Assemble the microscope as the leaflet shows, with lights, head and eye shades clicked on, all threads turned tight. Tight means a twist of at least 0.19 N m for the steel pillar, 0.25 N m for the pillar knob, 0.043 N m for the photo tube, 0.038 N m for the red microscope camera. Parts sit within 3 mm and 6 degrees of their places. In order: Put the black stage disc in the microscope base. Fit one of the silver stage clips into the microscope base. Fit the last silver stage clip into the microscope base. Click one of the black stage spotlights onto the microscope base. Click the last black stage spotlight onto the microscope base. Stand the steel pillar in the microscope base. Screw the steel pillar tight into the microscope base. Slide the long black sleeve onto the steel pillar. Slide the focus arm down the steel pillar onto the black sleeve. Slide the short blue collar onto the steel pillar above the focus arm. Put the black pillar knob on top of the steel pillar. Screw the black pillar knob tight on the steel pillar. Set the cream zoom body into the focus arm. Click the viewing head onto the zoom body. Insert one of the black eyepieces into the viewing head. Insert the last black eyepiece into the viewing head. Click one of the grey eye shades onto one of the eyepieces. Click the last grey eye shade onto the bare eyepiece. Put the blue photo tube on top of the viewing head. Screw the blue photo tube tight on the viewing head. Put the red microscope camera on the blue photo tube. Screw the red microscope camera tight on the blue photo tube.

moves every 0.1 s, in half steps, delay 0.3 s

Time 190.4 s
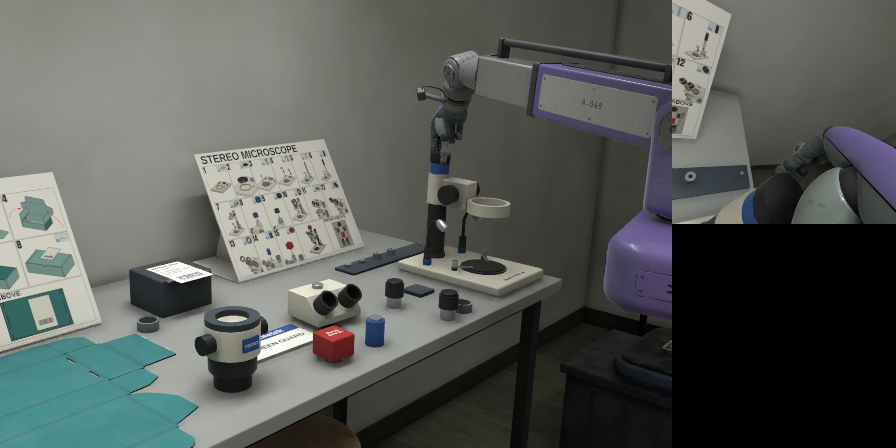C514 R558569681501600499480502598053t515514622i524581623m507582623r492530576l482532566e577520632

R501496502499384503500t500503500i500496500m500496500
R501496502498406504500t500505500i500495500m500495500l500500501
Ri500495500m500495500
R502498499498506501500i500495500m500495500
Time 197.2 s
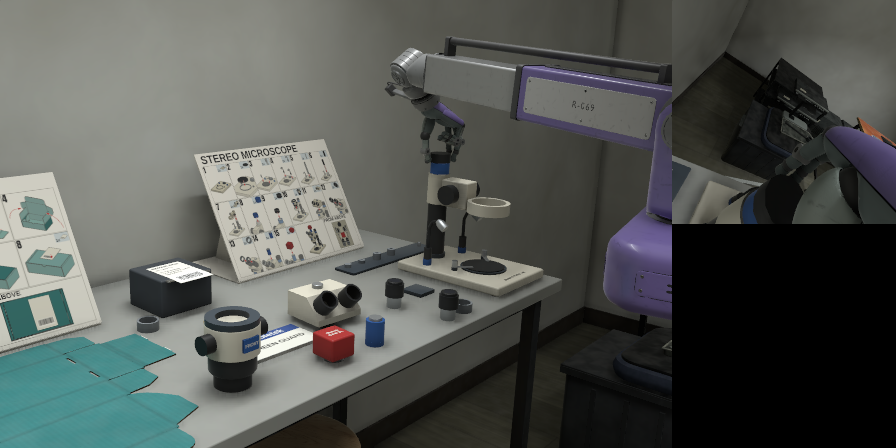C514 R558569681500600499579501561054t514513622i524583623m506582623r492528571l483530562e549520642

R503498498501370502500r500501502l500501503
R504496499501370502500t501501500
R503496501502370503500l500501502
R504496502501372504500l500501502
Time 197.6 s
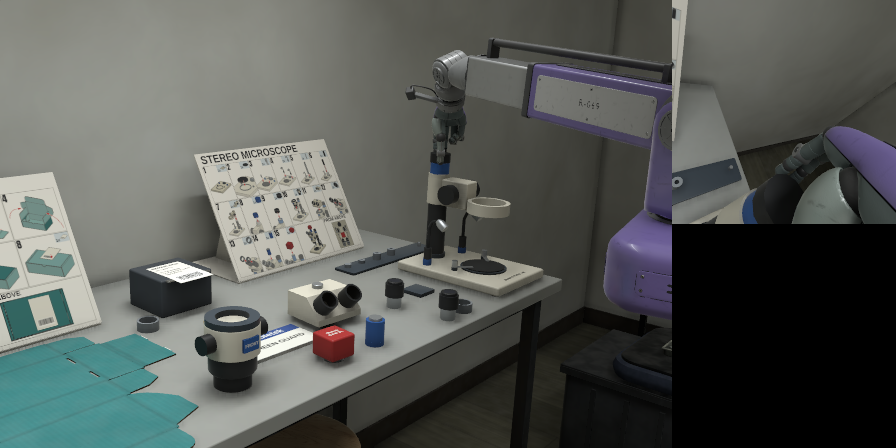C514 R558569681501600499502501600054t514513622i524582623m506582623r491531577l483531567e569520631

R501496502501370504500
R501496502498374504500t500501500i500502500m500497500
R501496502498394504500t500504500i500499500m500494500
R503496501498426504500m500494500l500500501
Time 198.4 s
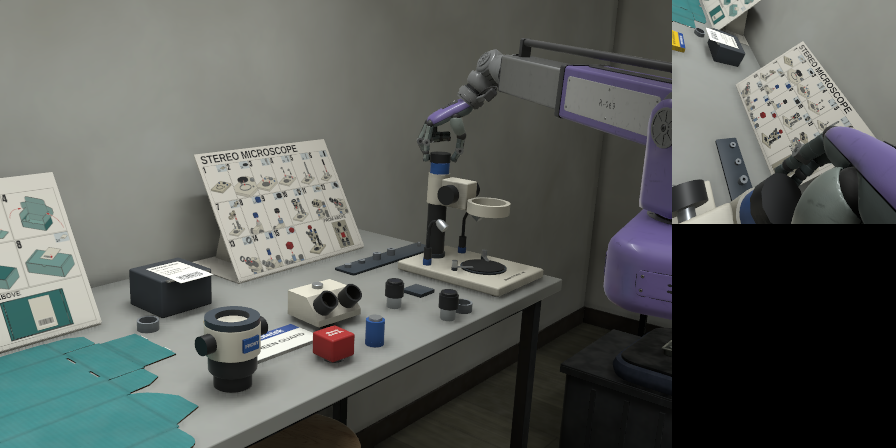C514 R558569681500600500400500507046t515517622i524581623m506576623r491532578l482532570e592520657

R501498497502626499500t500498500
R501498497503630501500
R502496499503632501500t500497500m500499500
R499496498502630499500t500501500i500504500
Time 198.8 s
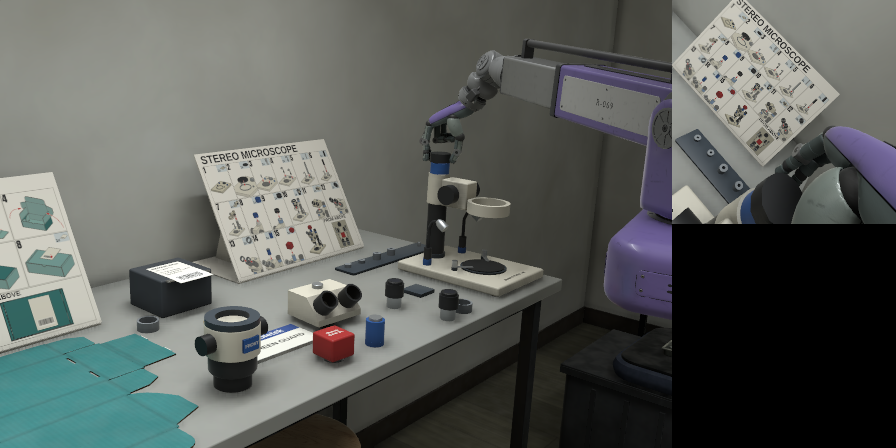C514 R559569681500600499420501560045t515518622i524581623m507576623r491532578l482532570e591520646

R498496501503630498500t501508499i500501500m500497499r500499498l500500499
R498496501502628496500t501514498i499497500m499493499r500499496l501499497
R500496500502630496500t501515497i499494500m499491498r500499496l502499496
R500496500501630497500r500499496l502499496
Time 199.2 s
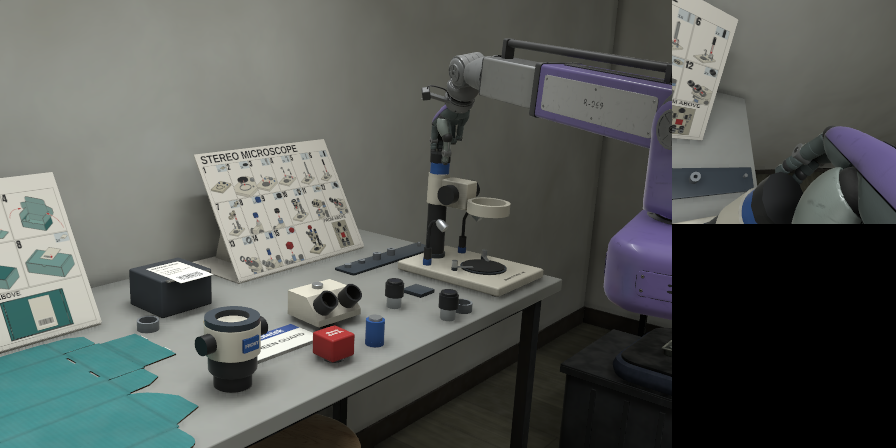C514 R559569681499600498497502600048t515516622i524583623m507577623r491532578l482532570e577520632

R499496503501630497500t503514497i500496500m500492498r500499496l502500496
R501496502501628497500t502510498i500498500m500494499l501500498
R501496502499606496500t501504500i500501500m500498500r500500501l500500501
R501496502498578497500t500499500m500501500r500501502
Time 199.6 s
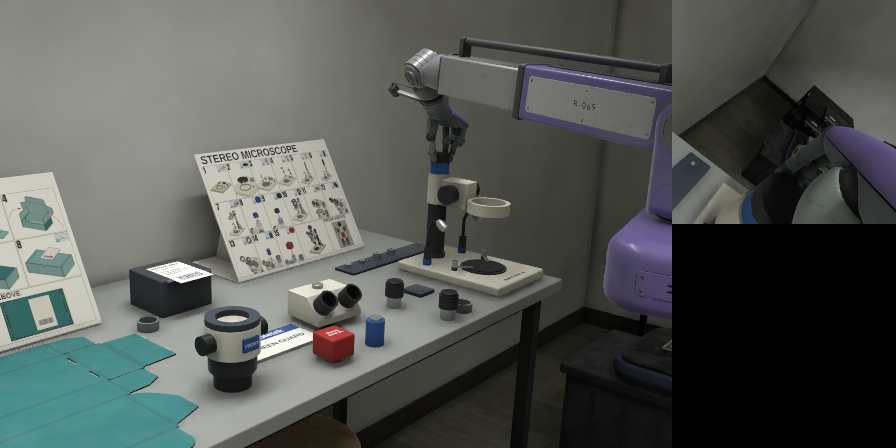C514 R558569681498600500576501565040t514521622i523578623m506574623r492530574l483531565e556520636

R502496503499546498500i500502500l500500502
R503498501500516500500i500502500m500501499
R502498499500482500500t501500500i500502500m500501500l500500501
R502498499498450501500t502499500i500502500m500502500
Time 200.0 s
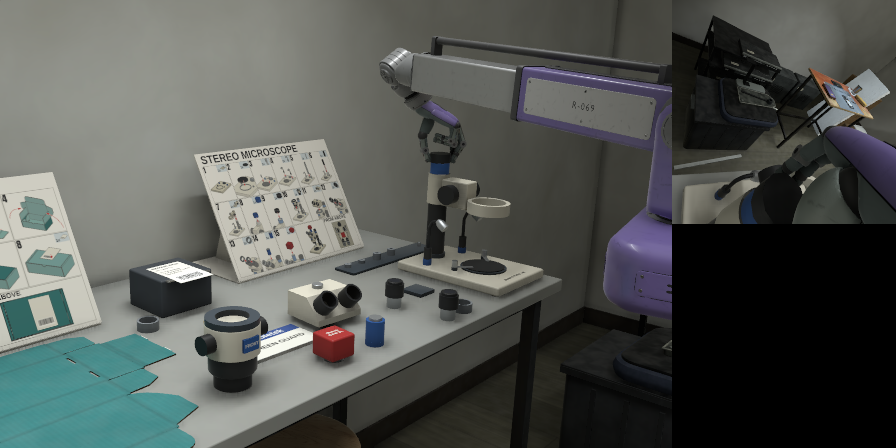C514 R558569681500600500600500506043t512519622i523578623m506576623r492531575l483531565e544520652

R502498499500414500500i500501500m500501500
R503498498500386500500i500499500
R503498498500372500500t500499500m500501500l500501501
R503496498500370500500t500497500i500501500m500504500r500500501l500501502
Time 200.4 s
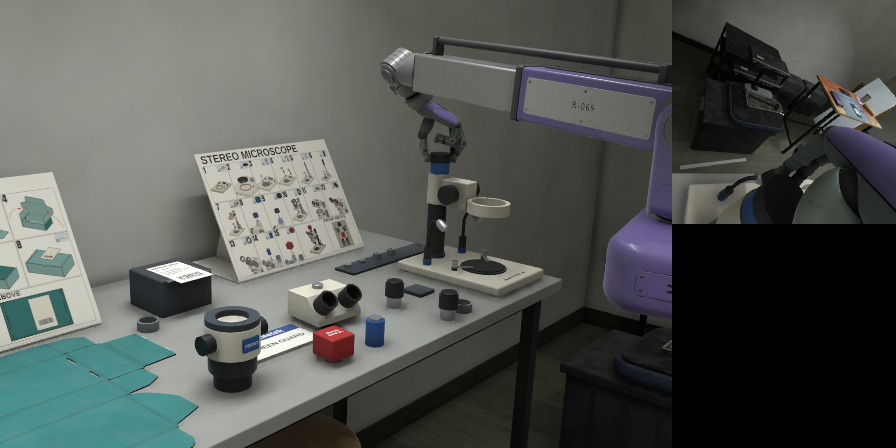C514 R558569681500600500597500523046t514518622i523581623m506578623r492531575l483531566e545520651

R502496499503372501500i500501500l500501502
R502498499502370503500t500498500r500500501l500501503
R503498498502370503500t501499500r500500501
R504496499502370503500t501499500l500501502
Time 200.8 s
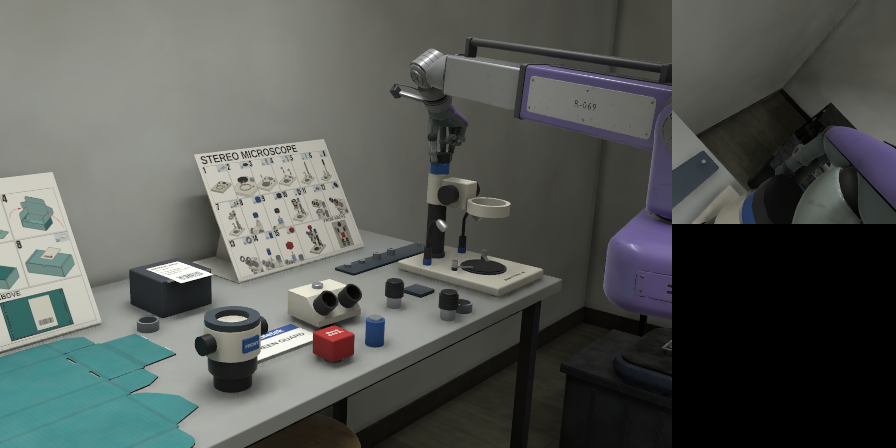C514 R558569681501600498546501589049t514515622i523580623m506580623r492531576l483531567e558520635

R503496501502370503500r500500501l500501502
R501496502501372504500
R501496502501372504500
R503496501498374504500t500502500i501504499m500498500l500500501
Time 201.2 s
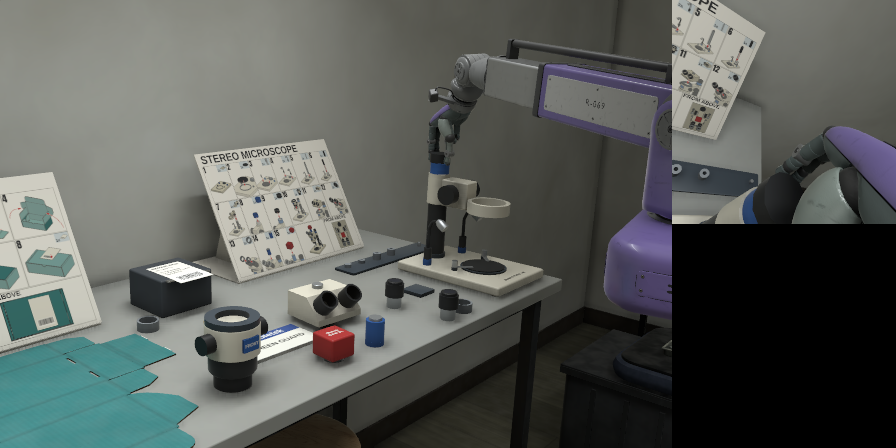C514 R558569681502600499459501591052t515514622i523581623m506581623r492531578l483532569e579520633

R503496501498394504500t500505500i501501499m500495500
R501496502498422504500i500499500
R500498500498456501500i500494500m500495500
R501498497498482501500i500494500m500495500
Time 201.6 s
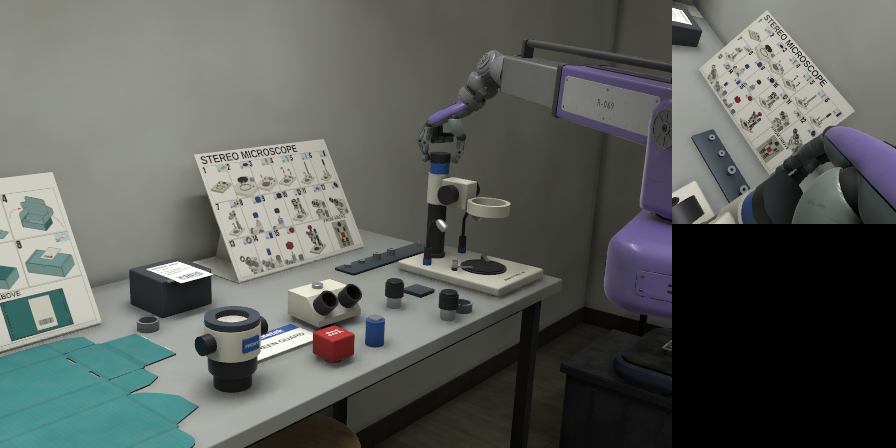C514 R559569681501600500404501528051t515515622i524583623m506580623r492531579l482532570e592520649

R501498497498496501500t500496500m500495500
Ri500495500m501500500
Ri500495500
R502498499500514500500t500501500i500501500m500499500
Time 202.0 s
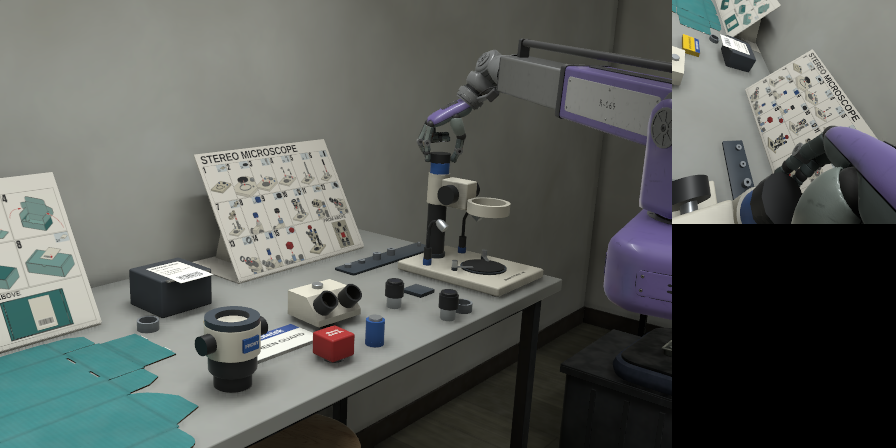C514 R559569681500600500400500501043t515518622i524577623m506575623r492531579l482532570e592520660

R502498499500538500500t500507499i499498500m500495499r500500498l500500499
R501498497500568500500t501513498i499495499m499492498r500499496l501499497
R501498497500600500500t501515497i499493499m500491497r500499496l501499496
R501498497502620499500r500499496l502499496
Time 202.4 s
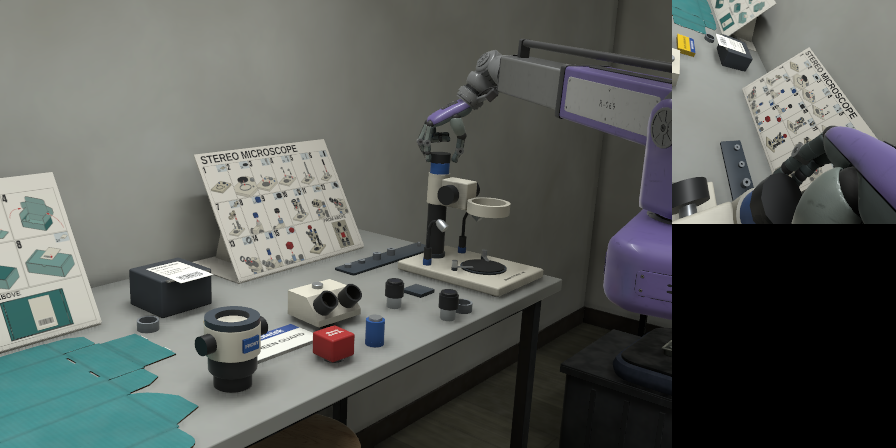C514 R558569681500600500400500507045t515515622i524576623m506575623r492531579l482532570e592520659

R503498498502628499500t501514497i499492499m500491498r500499496l501499496
R501498497502628499500m499490498r500499496l501499496
R501498497502630499500r500499496l501499496
R499498498503630498500r500499496l501500496
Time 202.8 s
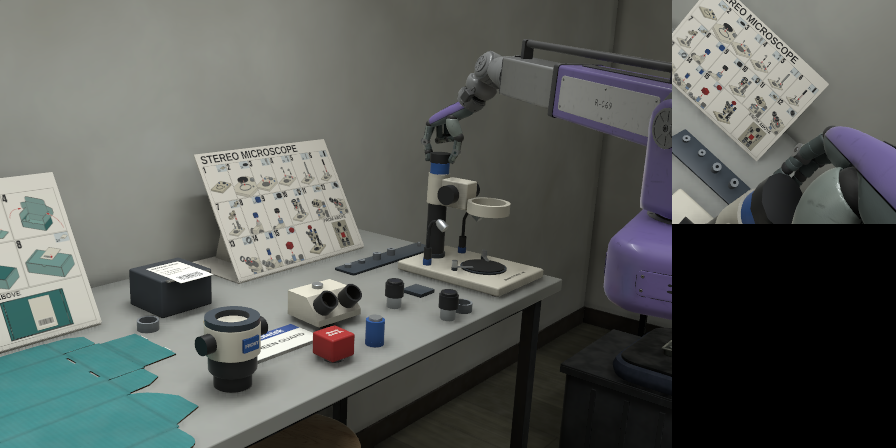C514 R558569681500600499428501569040t514519621i524575623m507573623r492530574l483531565e590520644

R500498500503630498500r500499496
R500498500501628497500t502514497r500499496l500500498
R500498500501630497500r500499496l500500498
R500498500501630497500
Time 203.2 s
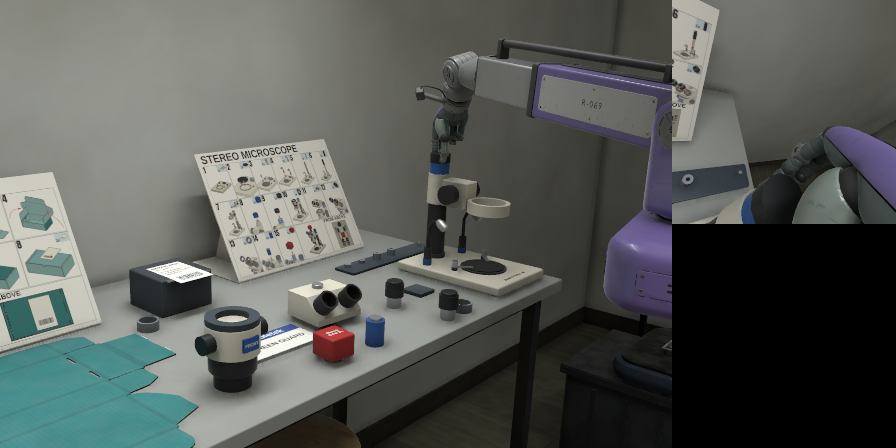C514 R559569681499600499508501600039t514519621i524574623m506573623r492529570l484530560e574520631

R500498500501630497500
R500498500498616497500t501507499i500497500m500496499r500500499
R500498500498594497500t501500500i500501500m500501500r500500501l500500501
R500498500497564499500
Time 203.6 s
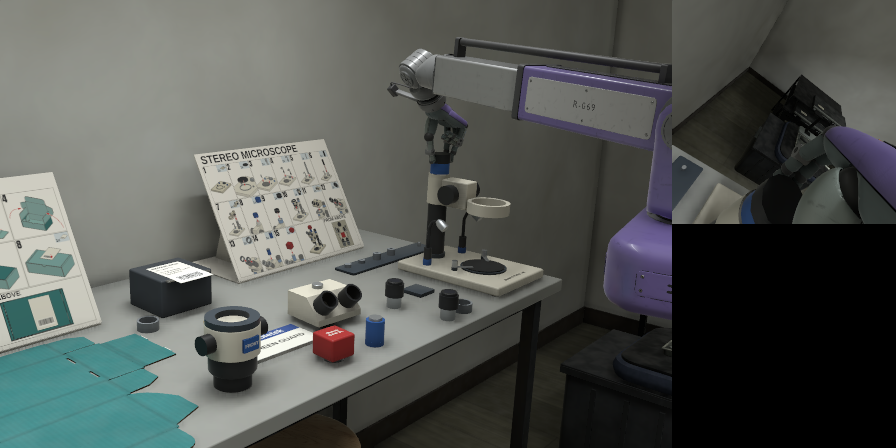C514 R559569681499600501583501556039t514518622i524574623m506572623r492528566l483530557e553520638

R500498500497530499500t501499500i500501500
R501496497497496499500i500501500m500500499
R501498497499466498500t500498500i500501500
R501498497500432500500t500495500i500505500m500504500l500500501
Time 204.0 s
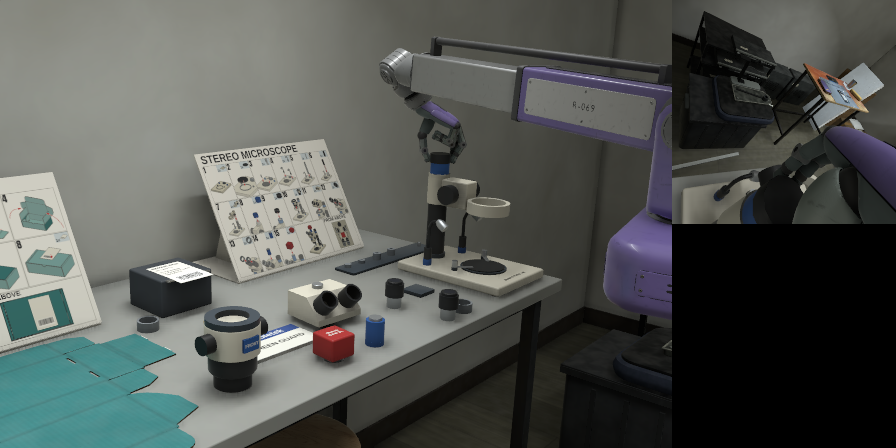C514 R559569681500600501600500502042t514518622i524575623m506575623r492528567l483530558e544520654

R501498497500400500500t500496500i500505500m500508500r500500503l500499504
R502496496501378502500t501498500m500506500l500501508
R503496498501370502500r499503506l500501506
R503498498501370502500r499502505l500501504
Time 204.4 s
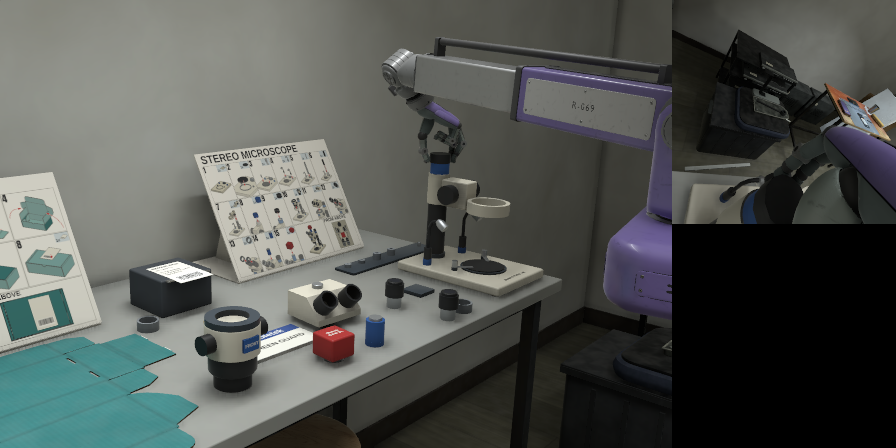C514 R558569681500600500595500532048t514514622i524578623m506577623r492528567l483530558e545520649

R502498499503372501500i500501500r499502505l499502505
R503498498502370503500
R504496499502370503500r500501503l500501504
R504496499502370503500
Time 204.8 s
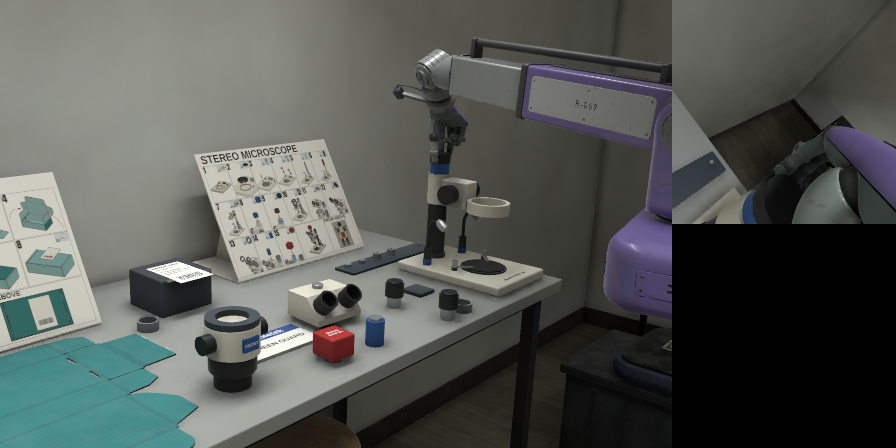C514 R558569681501600498535501594053t515513622i524581623m506582623r491530574l483531565e561520633

R503496501502370503500
R501496502501370504500l500500501
R501496502498370504500
R501496502498384504500t500502500i500495500m500497500
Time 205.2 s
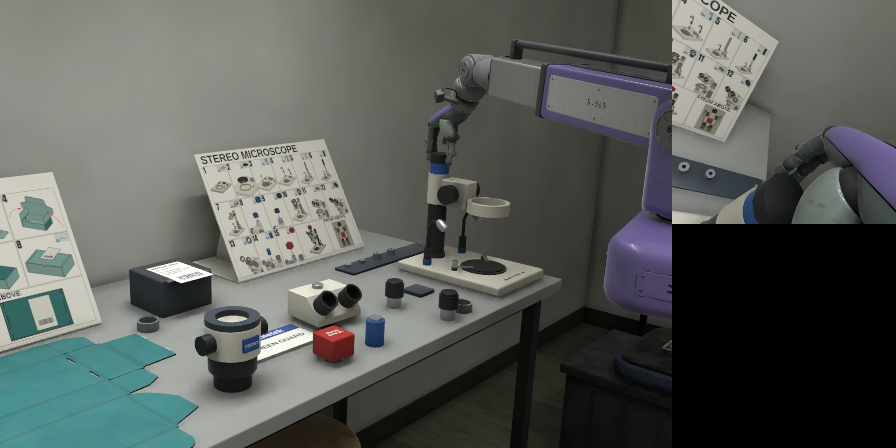C514 R558569681502600499449501586053t515513622i524581623m506582623r491531578l482532570e581521634

R501496502499406503500t500504500i500494500m500495500
R503498501499452503500i500494500
R502498499498506501500t500503500i500495500m500495500
R501498497498560501500i500501500m500496500
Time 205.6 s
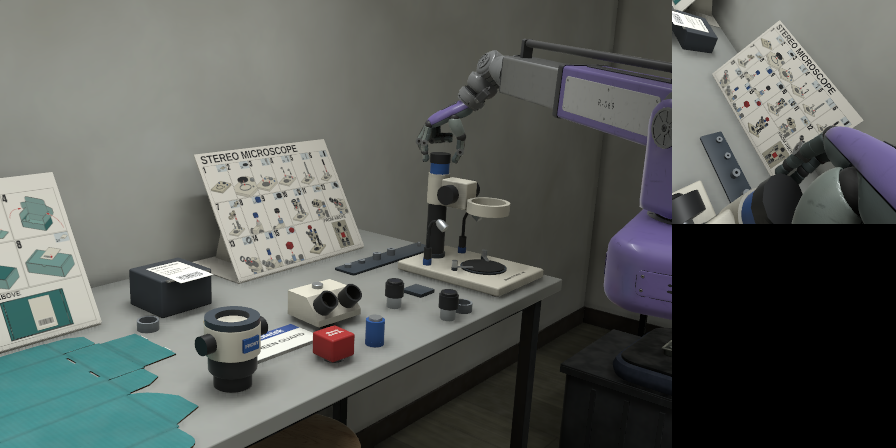C514 R558569681501600500402501521050t515514622i524579623m506580623r491531579l482532570e592520652

R501498497498600501500t500502500m500496500
R502498496500622500500t500503500i499501500m500501500
R501498497502628499500t501502500i499498500m500499500r500500499
R499498498502628499500t501507499i499494500m500495499r500499497l501500498
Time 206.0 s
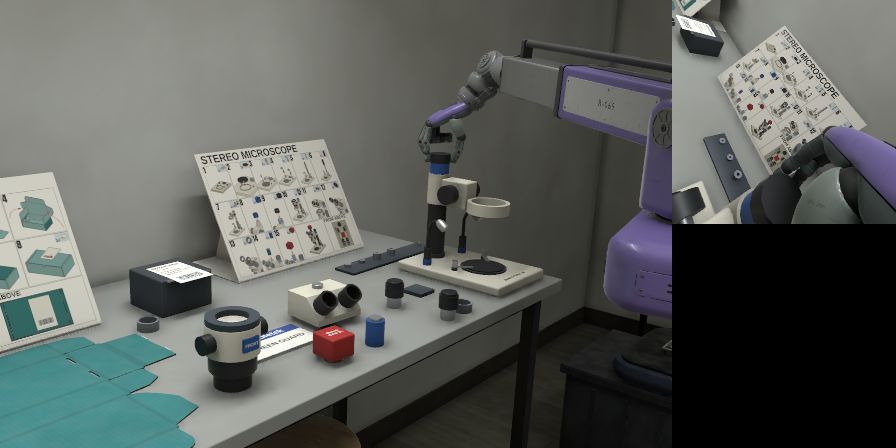C514 R558569681500600500406500533043t515518622i524576623m506575623r491531579l482532570e592520654

R500496500503630501500t501512497i499491499m500491498r500499496l502499496
R499496498503630498500t502513497r500499496
R499496498503630498500t503515497i499491499m500492498r500499496l502499496
R500496500503632498500m500492498r500499496l501499496
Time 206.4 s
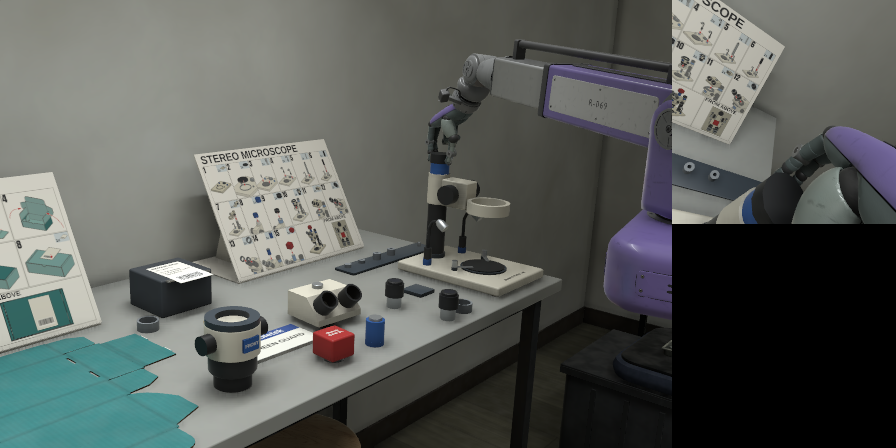C514 R559570681500600498464502593040t514519622i524575623m506575623r491531577l482532569e583521635

R500496500501630497500r500499496l501499496
R500496500501630497500r500499496l501500496
R500496500501632497500r500499496
R500496500499616496500t502508499i499496500m500496500r500500499l501500500
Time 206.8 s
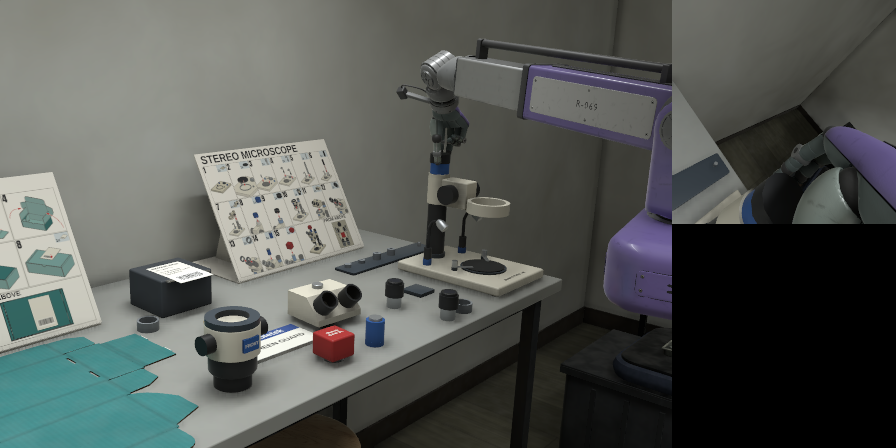C514 R559570681499600500550501587039t514520622i524574623m506573623r492530573l484530563e563521632

R501496502498594497500t501500500i500501500m500501500r500501502l500500502
R501496502499562498500t501499500
R500496500499532498500i500501500
R502496499499498498500t502500500i500501500m500501500l500500501
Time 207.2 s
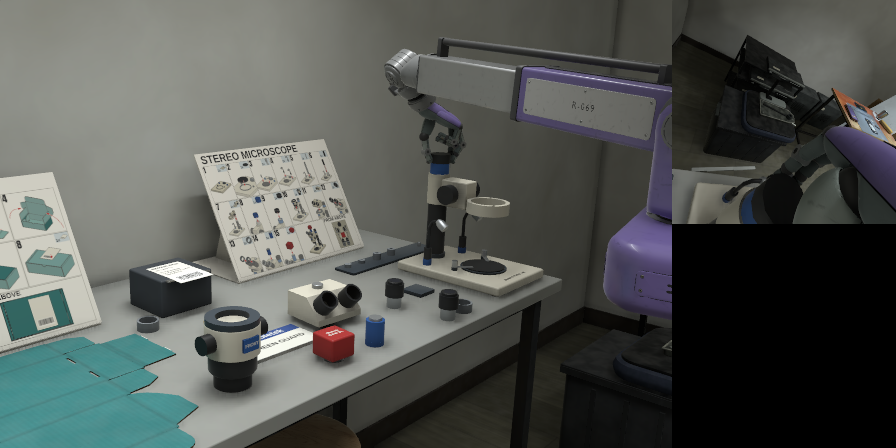C514 R558570681500600501598500521040t512519622i524574623m506574623r492529570l484530560e546521647

R502498499497466499500t502500500i500501500
R502498499498432501500t501496500i500505500m500505500l500500501
R502498499500400500500t501495500i500505500m500506500r500501503l500500503
R502498496501378502500t501497500i500504500l499500503
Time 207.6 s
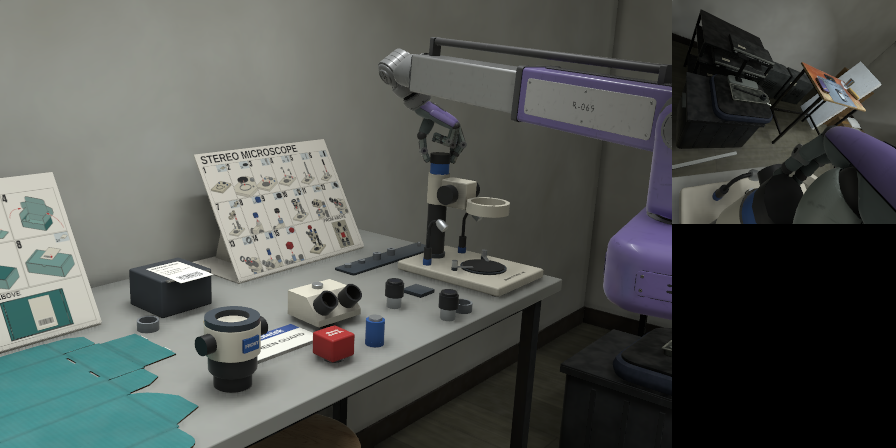C514 R558569681500600500600500507044t513517622i524576623m506576623r492530572l484530562e543520654

R502498496501370502500r499501503l499502505
R503496498501370502500r499501503l499502506
R502496499503372501500
R503498498504370502500r500500501
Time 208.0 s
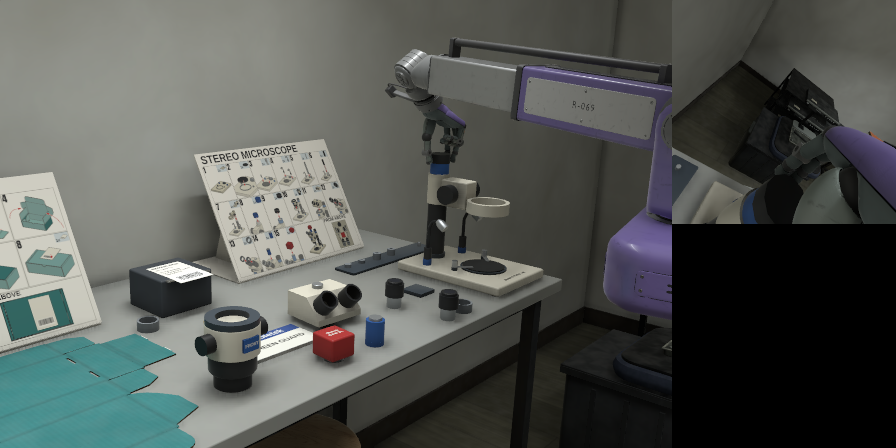C514 R558570681500600499572501569053t514513622i524581623m506582623r492531575l483530565e551521640

R503498498502370503500l500501502
R504496499501370504500
R504496502501372504500
R501496502501370504500
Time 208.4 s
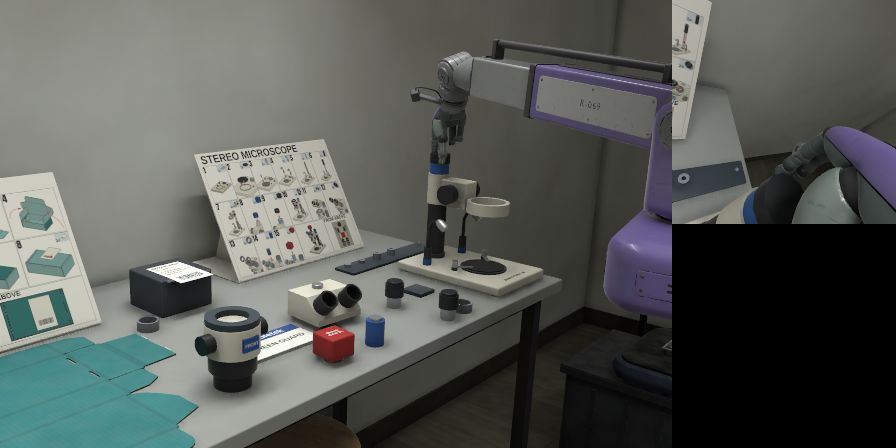C514 R558570681501600499491501600053t515513622i524581623m506582623r491531578l482532570e571521631

R501496502499370503500
R501496502499382503500t500503500i500498500m500496500
R501498502498408504500t500504500i500496500m500495500
R502498499498440504500t500504500m500495500
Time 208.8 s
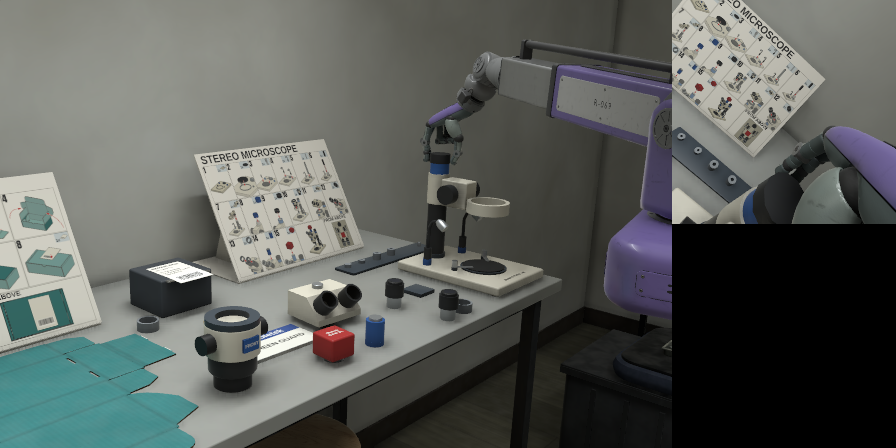C514 R558569681501600500417501556053t515513622i524581623m506582623r491531578l482532570e589521642

R501498497498470501500i500496500m500495500
Rt500502500i500495500m500495500
Ri500494500m500495500
R502498499498500501500t500499500i500498500m500499500
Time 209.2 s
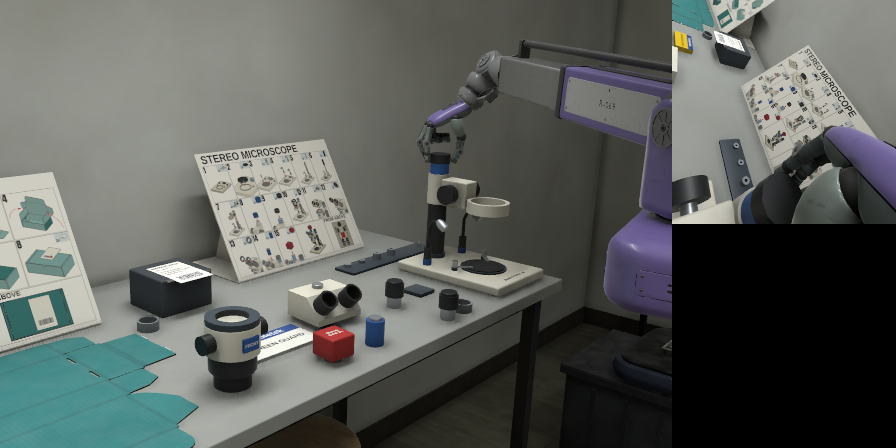C514 R559569681500600501400500503045t515517622i524577623m506577623r491531578l482532570e592521659

Rt501505499i499497500m500497499r500499498l501500499
Rt501512498i499494499m500494498r500499496l501499496
R502498499500504500500t501515497i499492499m500492498l502499496
R502498499500526500500i499492499m500492498r500499496l502499496
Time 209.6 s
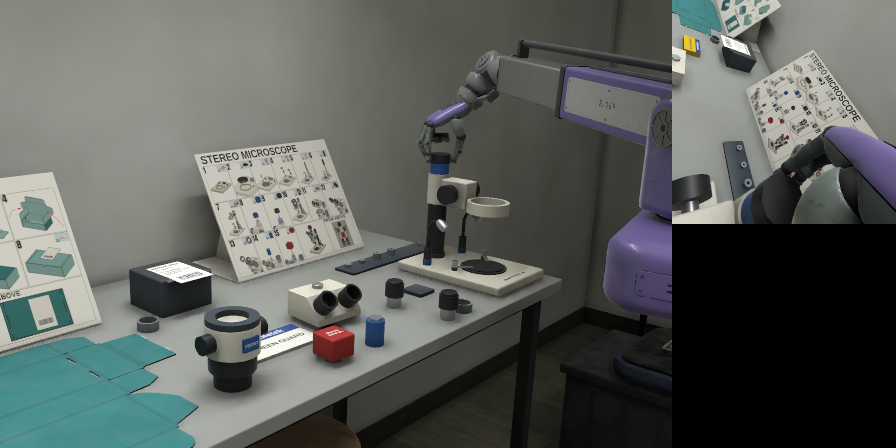C514 R558569681500600500400500501043t515517622i524575623m506574623r491531578l482532570e592520660

R502498499500552500500t501515497i499490499m500490498r500499496l502500496
R502498499500586500500r500499496l501499496
R502498499502612499500m499489497r500499496l501499496
R502498499502626499500t504515497m499490497r500499496l500499497
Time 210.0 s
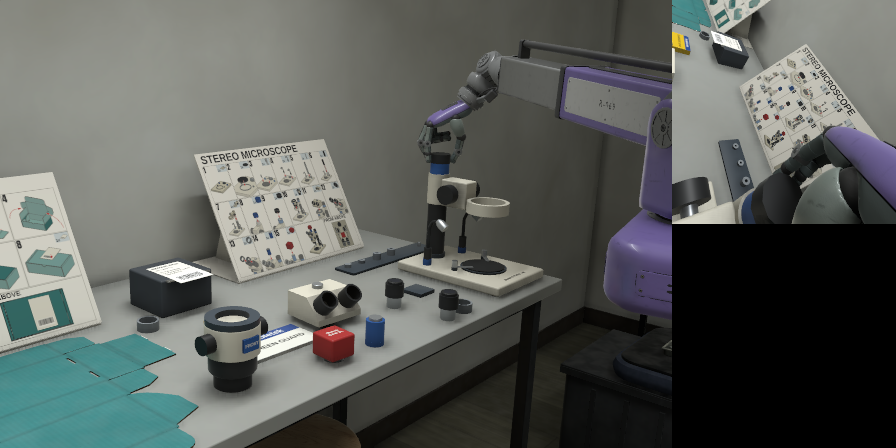C514 R558569681500600500401500512040t514519622i524574623m507574623r491530574l483531565e592521659

R502498499502630499500r500499496l500500498
R503498501502630499500t506515497r500499496l500501498
R504498499503624498500m499489497r500500496
R506498501503598498500t507514497m499488497r500500496l500501498
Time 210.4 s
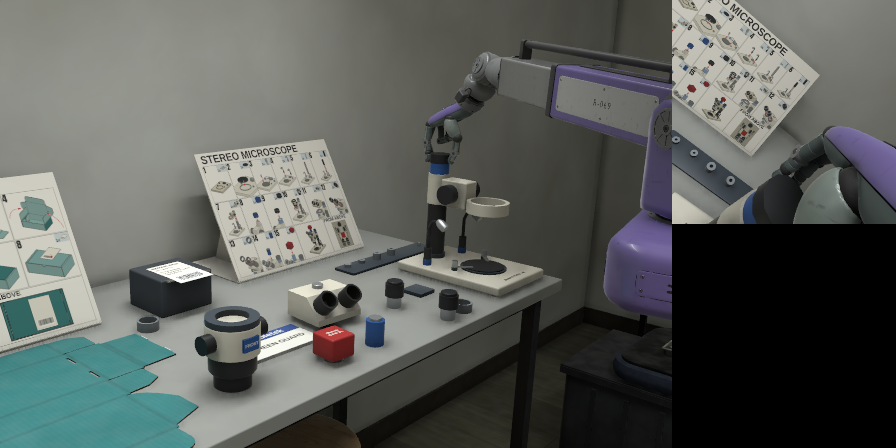C514 R558569681500600499436501577039t512519622i525573623m507574623r492529570l484530560e588521641

R507498500503568498500
R504498499500486500500t509515497i497494499r500500497
hold
hold
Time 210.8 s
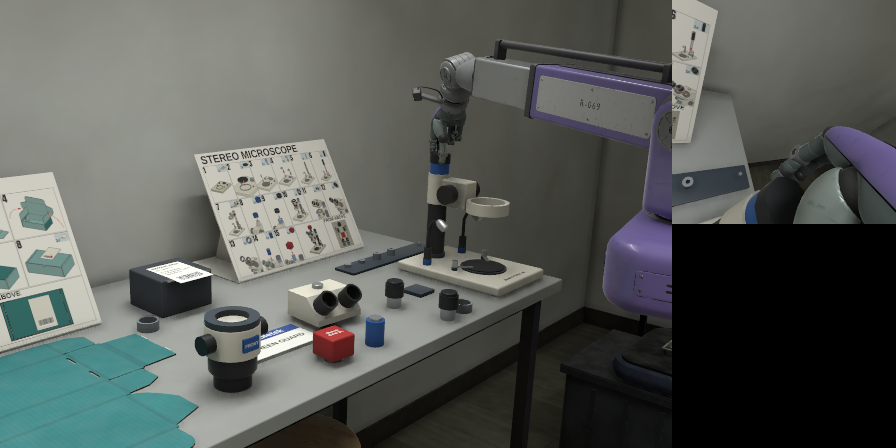C514 R557569681499600500505500600038t511520622i526571623m507575623r492528566l483531557e573521631

hold
hold
R505496497499518498500t504518495i498491498m499487496r500501498
R508496497501536497500t505528491i497486497m499483494l501500501
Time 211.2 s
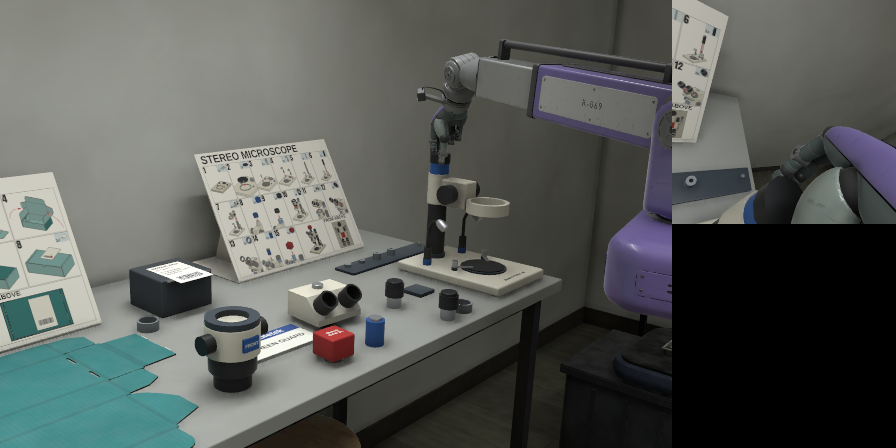C514 R558569681499600500493500600038t516519622i524572623m507574623r492528565l483531556e574521631

R508496497501546497500t506529490i497485497m499481493
R509496496501546497500r500500498
R503496498500492500500t510529490i497485497m498480493
hold
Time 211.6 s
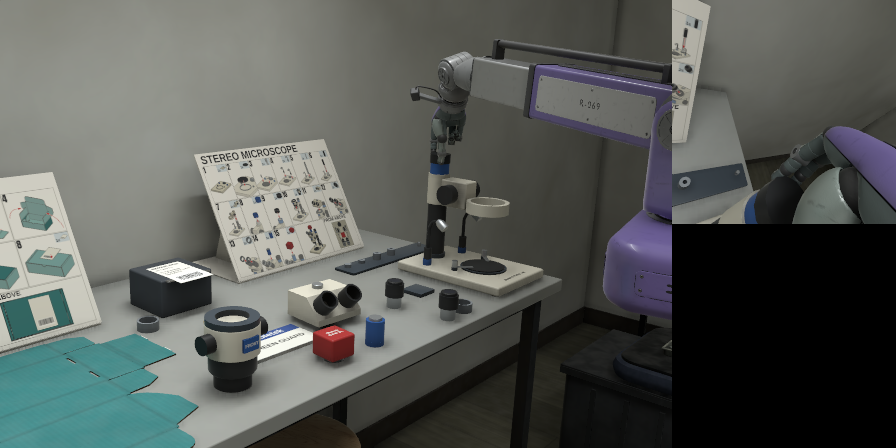C514 R557569681500600500507500600037t512520622i525572623m507574623r492529565l483531556e572521631

hold
hold
hold
R506496498500520500500
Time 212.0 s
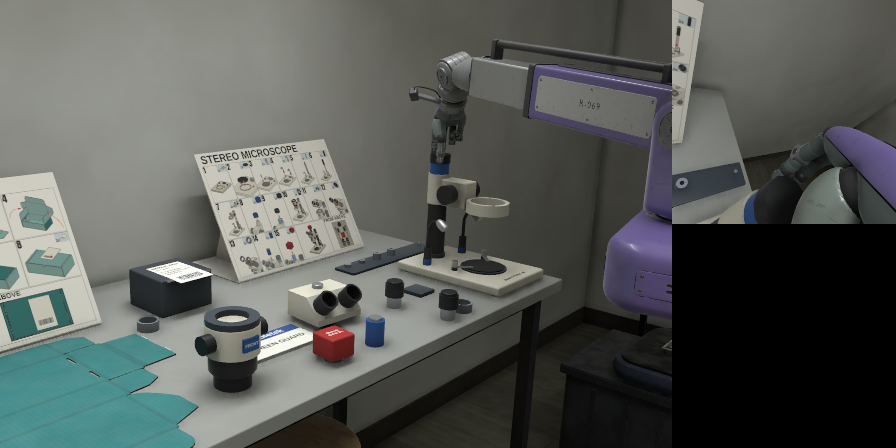C514 R558569681500600500506500600037t516521622i525572623m506574623r492529564l484531556e571521630

R508496497500536500500
R509496496500546500500
R503498498500498500500
Rt511529490i496485497m499479493l500500501
hold
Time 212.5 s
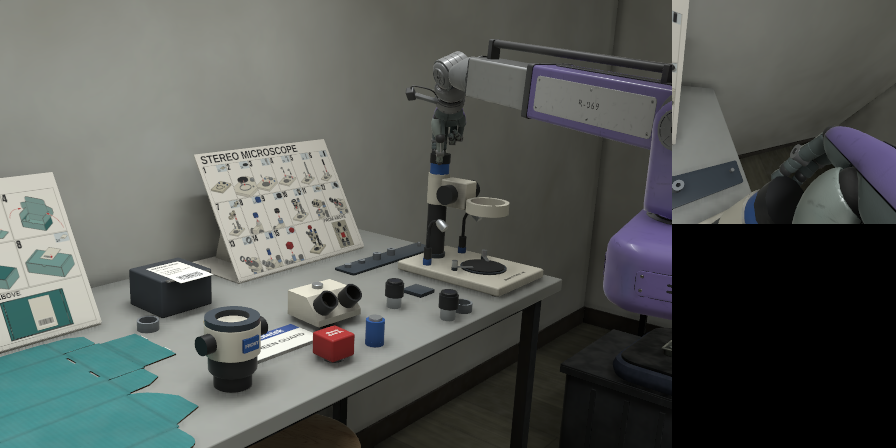C514 R558569681499600500517500599037t513521622i525572623m506574623r492529564l484531556e569521630

hold
hold
R505496497500520500500
R508496497501538497500
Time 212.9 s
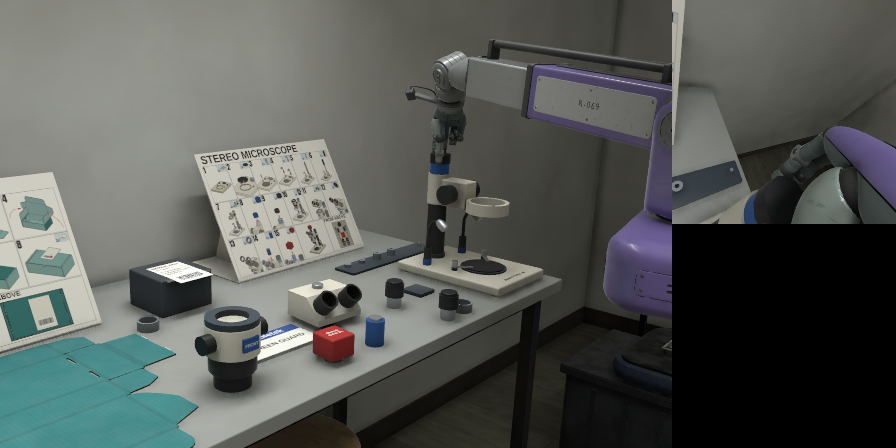C514 R558569681499600500515500599037t515520622i525572623m506574623r492529564l483531556e569521630

R508496497501548497500
R503498498500488500500
hold
Rt512529490
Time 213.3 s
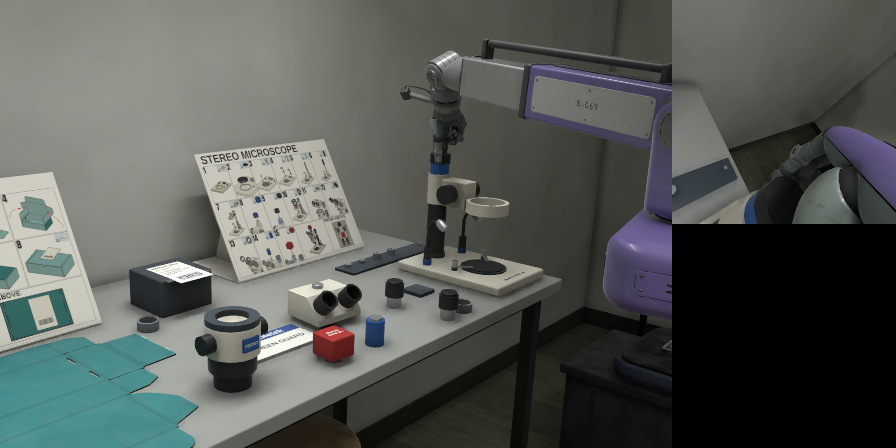C514 R558569681500600500529500596037t513521622i525572623m507575624r492529564l483531556e566521631

Rt507529490m499481493
R501498497
R502498496500508500500
R505496497500524500500
R505496497500540500500
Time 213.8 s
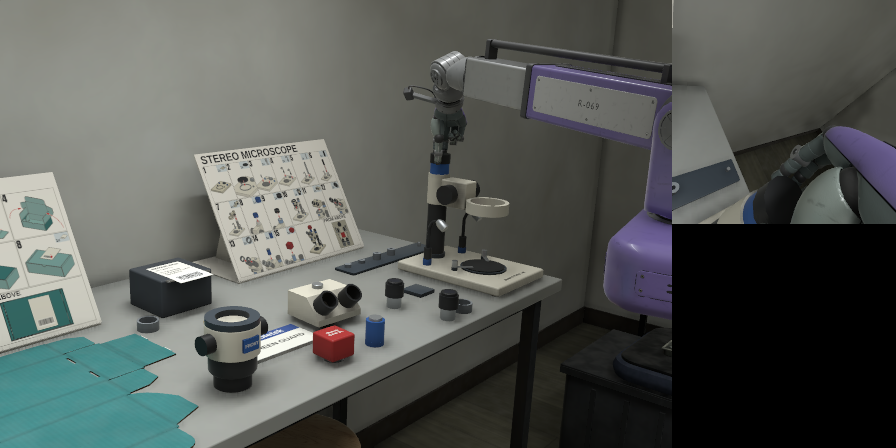C514 R558569681499600500519500598037t517520622i525572623m506573623r492529564l483531556e568521631

R507496495499548498500
R503498498500490500500
hold
hold
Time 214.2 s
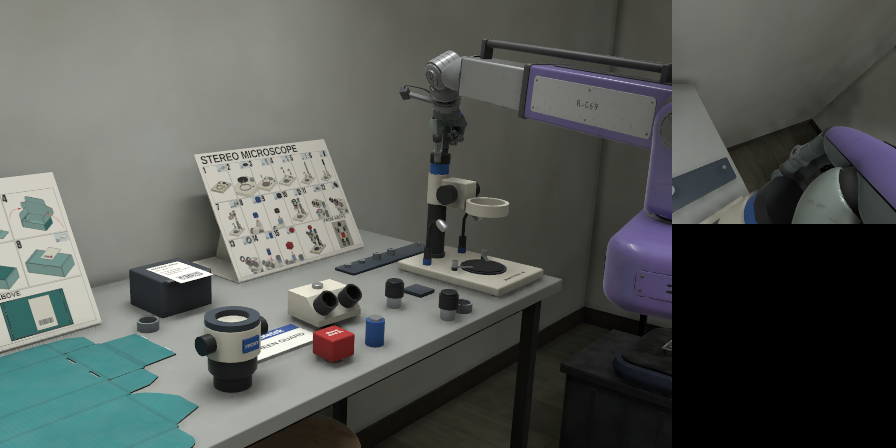C514 R558569681499600500531500595037t513520622i525572623m507574624r492529564l483531556e565521631

hold
hold
R505496497499520498500
R507496495501538497500
